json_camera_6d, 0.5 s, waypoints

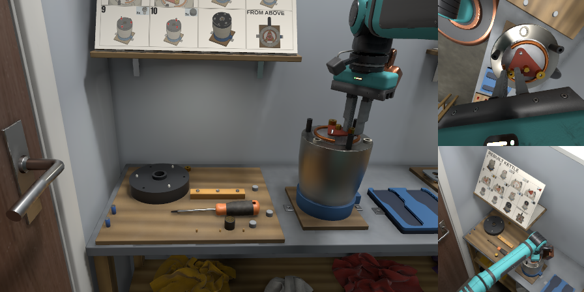R 287 -40 672, -3 91 40, -64 -33 69, 16. Base. Camera 451, 3 -91 -41
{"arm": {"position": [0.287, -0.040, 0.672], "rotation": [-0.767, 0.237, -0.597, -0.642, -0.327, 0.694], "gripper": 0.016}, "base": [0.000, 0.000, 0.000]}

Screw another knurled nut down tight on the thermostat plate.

{"arm": {"position": [0.287, -0.040, 0.671], "rotation": [-0.888, -0.212, 0.409, 0.459, -0.347, 0.818], "gripper": 0.008}, "base": [0.000, 0.000, 0.000]}
